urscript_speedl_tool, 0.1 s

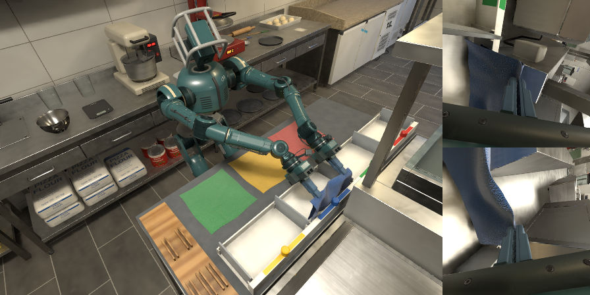R 278 731 552, 56 50 -66, 31 -87 -39, 2. L 405 734 654, 54 50 -67, 32 -87 -38, 2. Base. Camera 876, -6 65 75, 100 9 0

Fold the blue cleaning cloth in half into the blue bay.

speedl(in_tool([0.000, 0.000, 0.000, 0.00, 0.00, 0.00]), a=5) # right
rq_move(247) # right
speedl(in_tool([0.000, 0.000, 0.000, 0.00, 0.00, 0.00]), a=5) # left
rq_move(246) # left
set_base([0.000, 0.000, 0.00])
